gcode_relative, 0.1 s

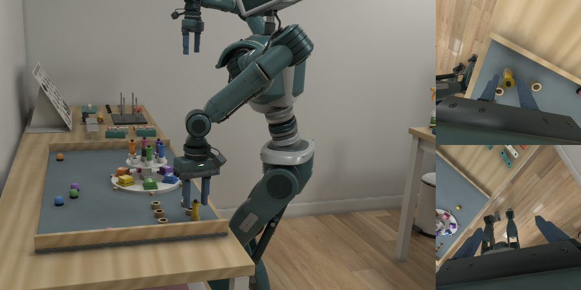R 378 -174 389, 0 0 -100, 0 -100 0, 110. L 72 576 72, 0 0 -100, 68 74 0, 40. Base. Camera -329 1688 557, 29 -92 -27, -95 -31 4

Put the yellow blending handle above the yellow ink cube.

G4 P0
